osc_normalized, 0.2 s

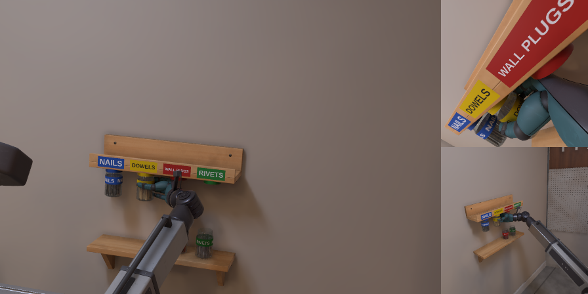R 755 81 1131, 12 99 0, 99 -12 1, 49, tips 15 10 123, 21 74 123, 4 75 123, -13 75 119, -28 73 108. Base. Camera -980 -524 1588, 96 20 -17, 22 -97 7

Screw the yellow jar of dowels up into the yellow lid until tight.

[0.002, -0.002, 0.003, -0.012, 0.003, 0.126, 0.26, 0.000, 0.000, 0.000, 0.000, 0.000, 0.000, 0.000, 0.000, 0.000, 0.000, 0.000, 0.000, 0.000, 0.000, 0.000, 0.000, 0.000, 0.000]
